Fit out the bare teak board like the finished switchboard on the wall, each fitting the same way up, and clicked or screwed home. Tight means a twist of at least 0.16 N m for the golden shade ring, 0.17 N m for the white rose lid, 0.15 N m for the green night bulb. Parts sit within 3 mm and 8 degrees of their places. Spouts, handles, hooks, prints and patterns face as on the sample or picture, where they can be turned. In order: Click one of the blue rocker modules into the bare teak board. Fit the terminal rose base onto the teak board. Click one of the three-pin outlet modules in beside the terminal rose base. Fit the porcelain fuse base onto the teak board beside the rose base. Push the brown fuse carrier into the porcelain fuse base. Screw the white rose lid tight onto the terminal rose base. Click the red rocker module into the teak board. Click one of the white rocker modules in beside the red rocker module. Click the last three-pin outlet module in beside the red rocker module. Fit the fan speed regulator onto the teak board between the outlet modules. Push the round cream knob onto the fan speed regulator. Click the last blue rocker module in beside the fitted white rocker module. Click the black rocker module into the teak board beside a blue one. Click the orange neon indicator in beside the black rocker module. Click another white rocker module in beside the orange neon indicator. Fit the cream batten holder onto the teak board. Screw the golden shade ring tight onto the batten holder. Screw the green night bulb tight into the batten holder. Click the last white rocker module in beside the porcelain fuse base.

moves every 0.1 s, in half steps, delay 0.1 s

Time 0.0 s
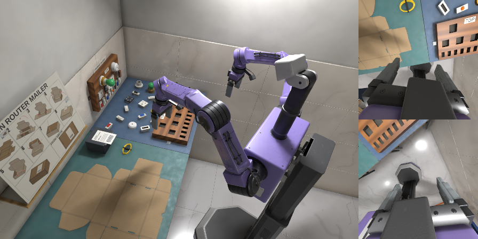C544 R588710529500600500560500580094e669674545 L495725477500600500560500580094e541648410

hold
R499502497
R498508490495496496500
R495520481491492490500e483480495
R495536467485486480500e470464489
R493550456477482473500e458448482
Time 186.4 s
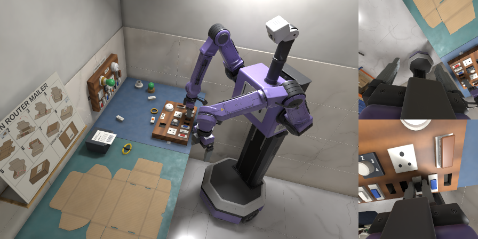C544 R537780551500600500523500597031e562645561 L540725433500600500452500588094e620648447

hold
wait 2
R498484499
R492466499
R465446496500498500500
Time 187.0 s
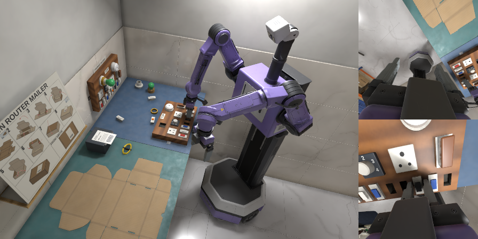C544 R537780551500600500523500597029e563645561 L540725433500600500452500588094e620648447

R436438492500494500540
R399452486500492500540
R372472483501490498525
R356490481501488498500
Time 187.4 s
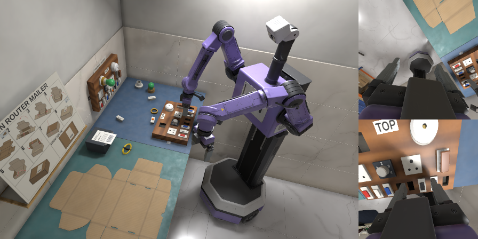C544 R529771550500600500521500598069e567642564 L540725433500600500452500588094e620648447

R349498480500488500500
R349500480499486502500
R353500482501488503500
R358502481501488503500
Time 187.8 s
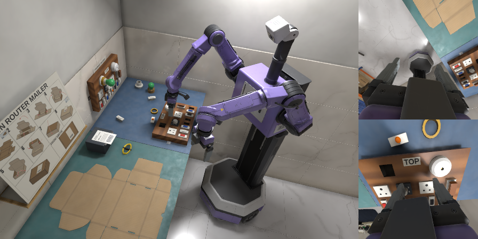C544 R505769547501600500514500599074e555649564 L540725433500600500452500588094e620648447

R366506483501488503500
R393518486
R426532490499494502500
R461548494
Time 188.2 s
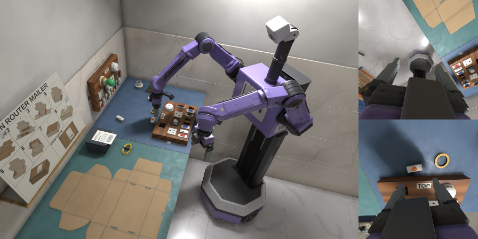C544 R484770544500600500508500600074e544660563 L540725433500600500452500588094e620648447

R484558497
R496554498
R498540499
R501524498
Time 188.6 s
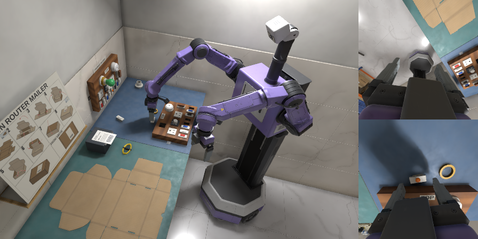C544 R479778544500600500507500600074e539668562 L540725433500600500452500588094e620648447

hold
hold
hold
R500500500
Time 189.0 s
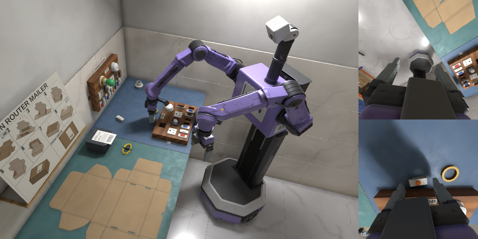C544 R479781543500600500507500600074e538670561 L540725433500600500452500588094e620648447

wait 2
R500504500500502500500
R503510499500504500500
R503518499
R502526501
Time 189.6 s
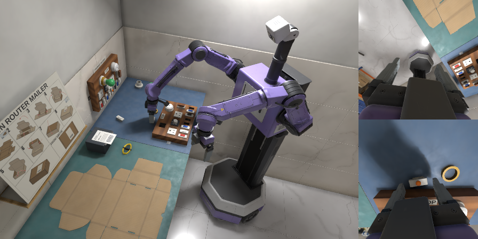C544 R479782543500600500507500600074e538670561 L540725433500600500452500588094e620648447

R500526500
R500520500
R500512500
hold
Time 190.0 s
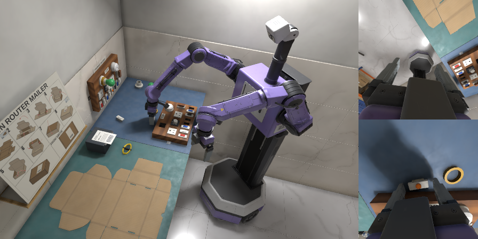C544 R479786543500600500508500600074e537672561 L540725433500600500452500588094e620648447

hold
hold
R500500500500500500460
R500500500500500500460
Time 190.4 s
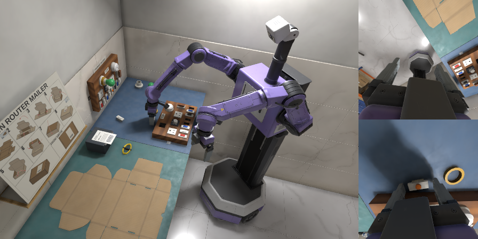C544 R479787543500600500508500600069e537673561 L540725433500600500452500588094e620648447

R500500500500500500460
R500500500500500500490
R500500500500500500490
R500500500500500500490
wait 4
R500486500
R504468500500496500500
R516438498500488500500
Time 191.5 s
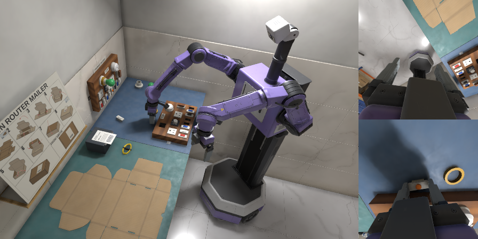C544 R479787543500600500508500600051e537673561 L540725433500600500452500588094e620648447

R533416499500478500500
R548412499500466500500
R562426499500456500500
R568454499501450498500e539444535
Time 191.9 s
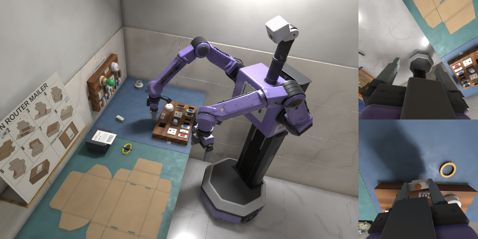C544 R483775543499600500499500600051e542663563 L540725433500600500452500588094e620648447

R571478498501448498500
R571492498501448498500
R572498499501448498500
R572500499500448500500
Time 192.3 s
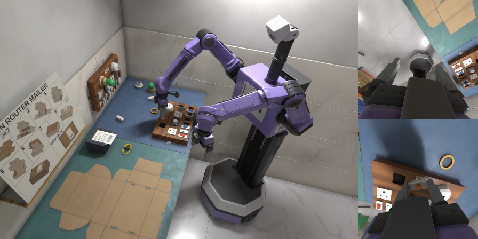C544 R494769543500600500471500596051e548655568 L540725433500600500452500588094e620648447

R572500499500448500500
R572500499500448500500
R572500499501448498500
R571500498501448498500
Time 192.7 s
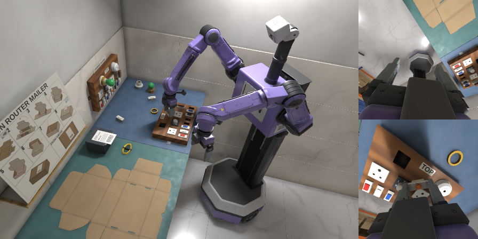C544 R505769543499600500445499583051e552651571 L540725433500600500452500588094e620648447

R571500498501448498500
R571500498498450499500
R572498499498450499500
R572498499500448500500
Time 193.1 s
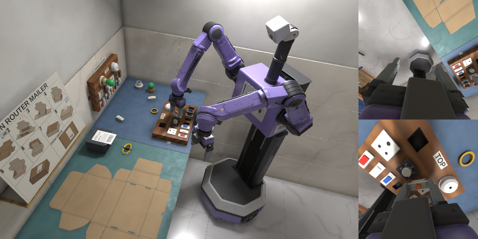C544 R516769543500600500423500564051e556647574 L540725433500600500452500588094e620648447

R572500499500448500500
R568500499500450500500
R562500499501456498500
R548504499501466498500
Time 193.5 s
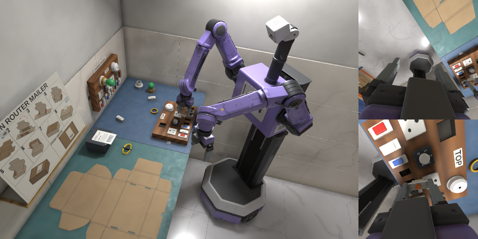C544 R528769542499600500408500540051e560645577 L540725433500600500452500588094e620648447

R533510499501476498500
R518522499
R507530499
R502530501
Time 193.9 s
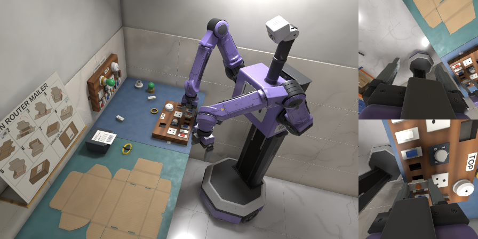C544 R534771542500600500403500524051e561644577 L540725433500600500452500588094e620648447

R500524500
R500514500
hold
R500502500
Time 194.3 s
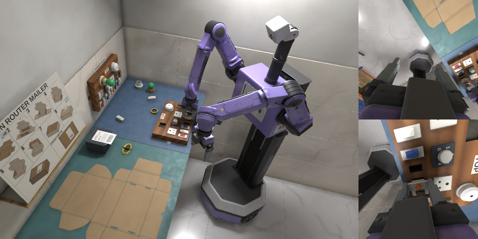C544 R535775542501600500403500524051e558646574 L540725433500600500452500588094e620648447

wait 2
R500502500
R498504499
R498506499
R498508499
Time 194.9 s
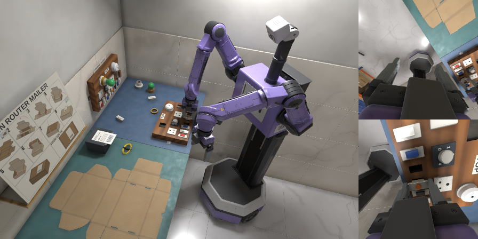C544 R535776542500600500403500524051e558646573 L540725433500600500452500588094e620648447

R500510500
R502510501
hold
hold
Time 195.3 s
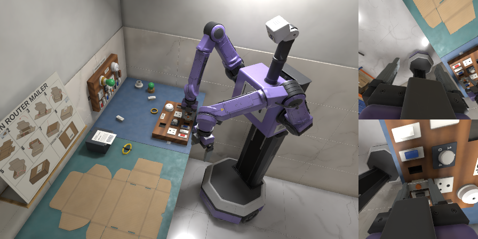C544 R534777542500600500403500524051e557647572 L540725433500600500452500588094e620648447

hold
hold
R500508500
R500516500
R500522500
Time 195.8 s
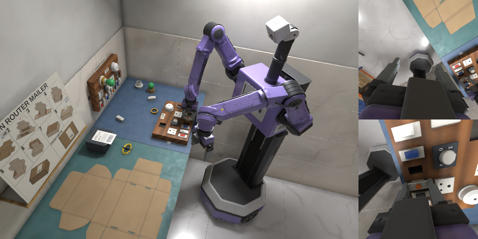C544 R535778542500600500403500524051e557647571 L540725433500600500452500588094e620648447

R500524500
R500522500
R500526500
R500528500
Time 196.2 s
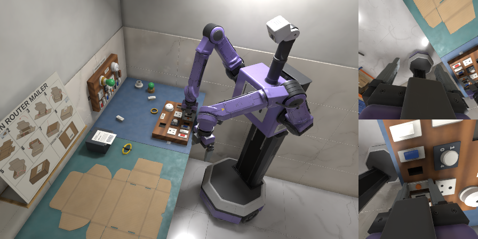C544 R535780542500600500403500524051e555648569 L540725433500600500452500588094e620648447

R500524500
R500516500
R500508500
R500504500
hold
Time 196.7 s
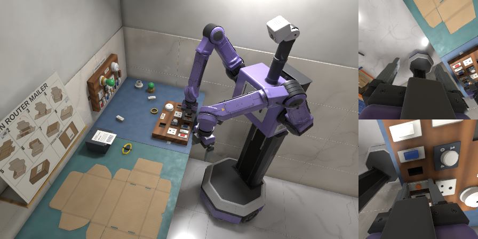C544 R535780542500600500403500524051e555648569 L540725433500600500452500588094e620648447

R500504500500500500500
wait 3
R500502500
R500500500
R500498500
hold
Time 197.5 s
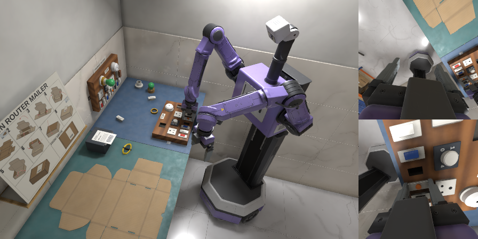C544 R535780542500600500403500524051e556648569 L540725433500600500452500588094e620648447

hold
hold
R500498500500500500510
R500498500500500500505
hold
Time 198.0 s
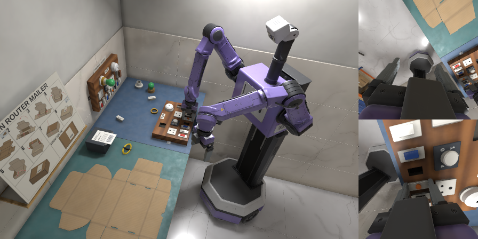C544 R535780542500600500403500524051e556648569 L540725433500600500452500588094e620648447

hold
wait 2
R499486502
R496470505500502500500
R479448519500510500500
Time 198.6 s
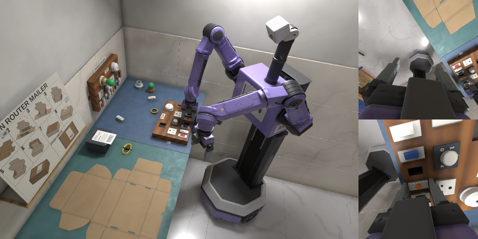C544 R534779542500600500403500524056e556648570 L540725433500600500452500588094e620648447

R460440537500520500488e527482577
R435450559500532500500
R419470576500540500500
R407488588501546498500
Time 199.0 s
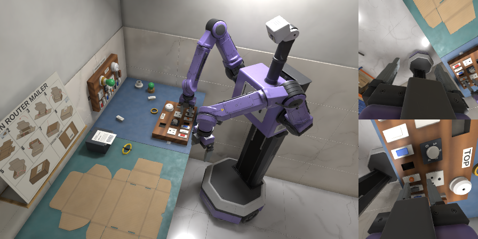C544 R531772545500600500405500530044e560645580 L540725433500600500452500588094e620648447

R401496592501548498500
R400498594500550500500
R400500594502550501500
R399500596502550501500
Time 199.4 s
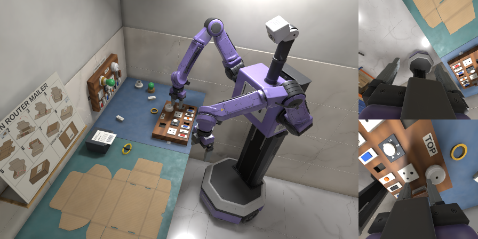C544 R514769561501600499417501555044e558648589 L540725433500600500452500588094e620648447

R399502596502550501500
R397500595502550501500
R400502594502550501500e464542528
R398500593501550503500
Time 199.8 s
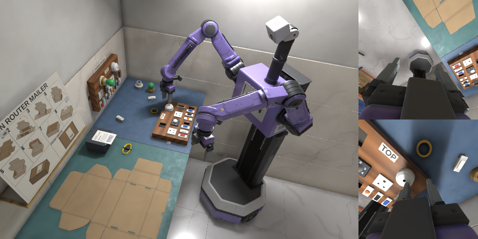C544 R498769576501600500435501576044e553653593 L540725433500600500452500588094e620648447

R401500592501550503500
R407502588501546503500
R417508580502542501500
R438522558500530500500
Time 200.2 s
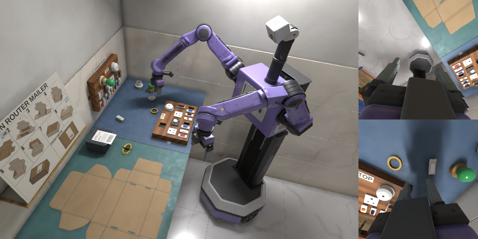C544 R484769589500600500456500590044e546661597 L540725433500600500452500588094e620648447

R460538537500520500500
R479552517
R493556506
R497548501
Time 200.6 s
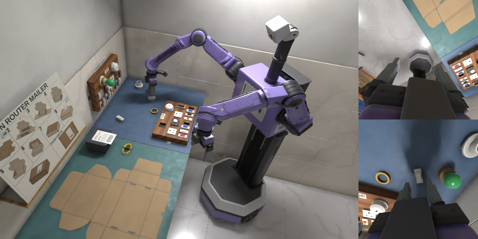C544 R473774598501600500472500596044e541669598 L540725433500600500452500588094e620648447

R501534498
R500520500
R500510500
hold
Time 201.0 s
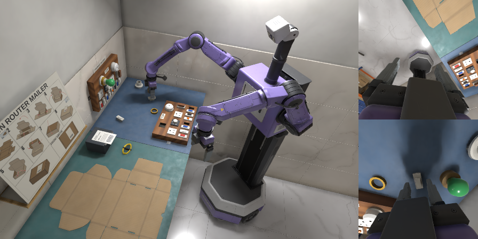C544 R473781599500600500472500596044e538673598 L540725433500600500452500588094e620648447

hold
hold
R503504499
R503510499
R503520499
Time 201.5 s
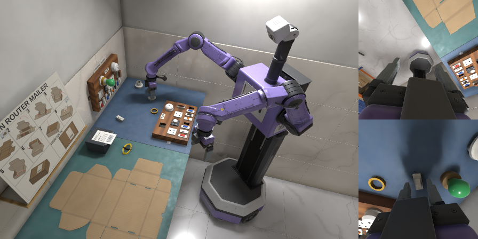C544 R473781599500600500472500596044e538673598 L540725433500600500452500588094e620648447

R502526501
R500526500
R500520500
hold
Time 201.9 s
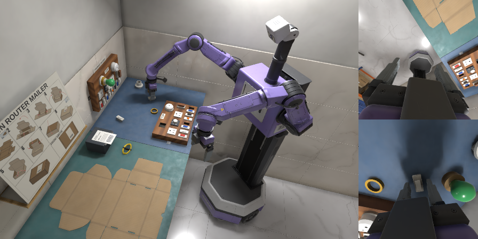C544 R473785599500600500472500596044e537675598 L540725433500600500452500588094e620648447

R500506500
hold
hold
hold
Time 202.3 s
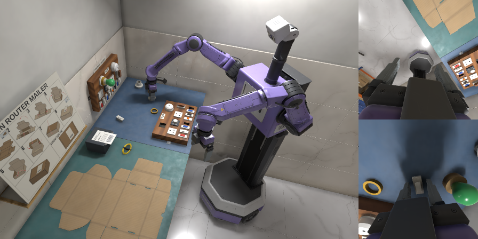C544 R473787599500600500472500596044e536676598 L540725433500600500452500588094e620648447

R500500500500500500460
R502498501500500500460
R503498499500500500461
hold
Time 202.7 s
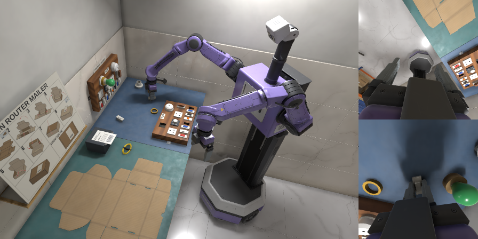C544 R473787599500600500472500596021e536677598 L540725433500600500452500588094e620648447

R500500500
hold
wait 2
R501488498
R504476495
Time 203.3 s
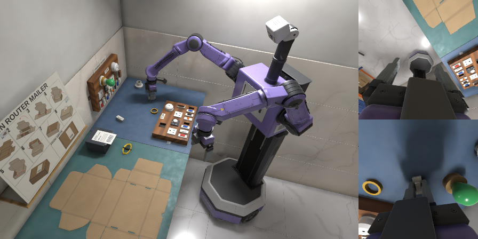C544 R473787599500600500472500596021e537676598 L540725433500600500452500588094e620648447

R513452484502504501500
R526432470500508500500
R545416447500512500500
R563412431500516500500
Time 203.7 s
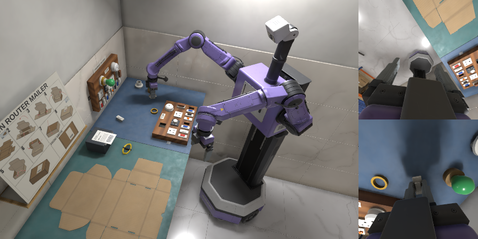C544 R475779596500600500474500597021e539671597 L540725433500600500452500588094e620648447

R575422419500518500500
R581440413501520498500
R583464410501520498500e550436450
R584482408501522498500e543450447
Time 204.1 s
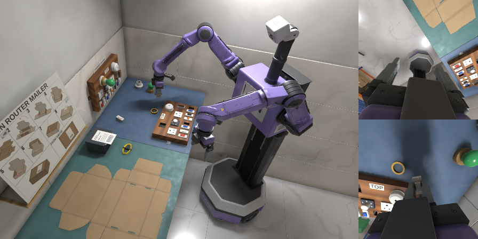C544 R485768585499600500483500598021e548657590 L540725433500600500452500588094e620648447

R584494408499522497500e539458445
R584498408498522499500
R584500408498520499500
R584500408500520500500
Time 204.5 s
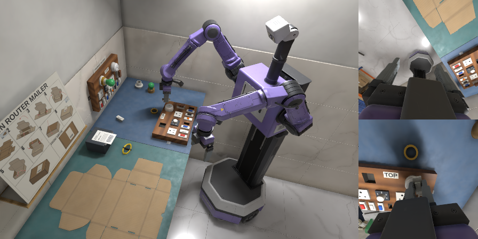C544 R500766568500600500496500600021e555649581 L540725433500600500452500588094e620648447

R584500408500522500500
R583500410500522500500
R583500410498522499500
R583500410499520497500
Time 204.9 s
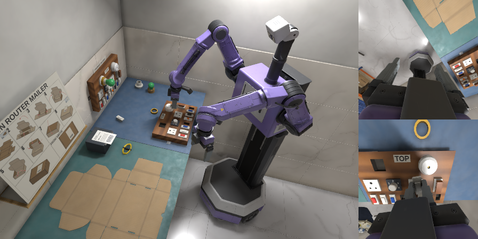C544 R514766554499600501508499600021e562644569 L540725433500600500452500588094e620648447

R581500409499520497500
R580500413499520497500
R570504426498516499500
R554508441498514499500
